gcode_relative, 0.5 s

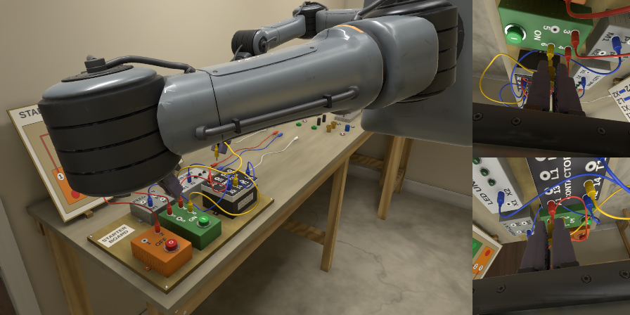R 436 2 991, 8 50 -86, -99 16 0, 10. L 449 192 964, -7 -51 -86, 99 -17 2, 10. Base. Camera 33 709 1353, 40 -81 -43, -89 -45 0

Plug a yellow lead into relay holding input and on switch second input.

T1 G91 G1 X-1.3 Y0.7 Z-38.3 A0.3 B-0.3 C-0.7 S0.4
T2 G91 G1 X1.4 Y0.3 Z-41.6 A0.0 B0.2 C-0.7 S0.5
